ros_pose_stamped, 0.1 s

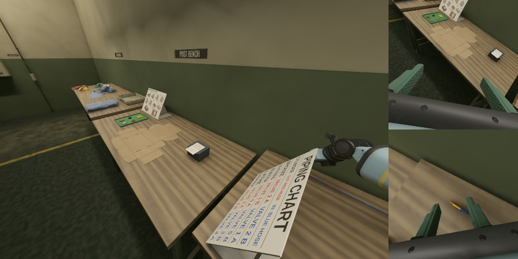R 662 -578 946, 57 -4 -82, -7 -100 -1, 50. L 360 515 1251, 83 -9 -55, -11 -99 0, 110. Base. Camera 169 0 1405, 87 0 -49, 0 -100 0
right_pose: {position: {x: 0.6617, y: -0.5780, z: 0.9457}, orientation: {x: 0.953, y: -0.036, z: 0.302, w: 0.007}}
right_gripper: {position: 0.0496}
left_pose: {position: {x: 0.3600, y: 0.5153, z: 1.2513}, orientation: {x: 0.878, y: -0.048, z: 0.475, w: 0.024}}
left_gripper: {position: 0.1100}
base: {forward: 0.0000, left: 0.0000, turn_left: 0.000}

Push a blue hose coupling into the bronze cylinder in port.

right_pose: {position: {x: 0.6617, y: -0.5781, z: 0.9107}, orientation: {x: 0.953, y: -0.035, z: 0.301, w: 0.007}}
left_pose: {position: {x: 0.3600, y: 0.5156, z: 1.2514}, orientation: {x: 0.878, y: -0.048, z: 0.475, w: 0.024}}
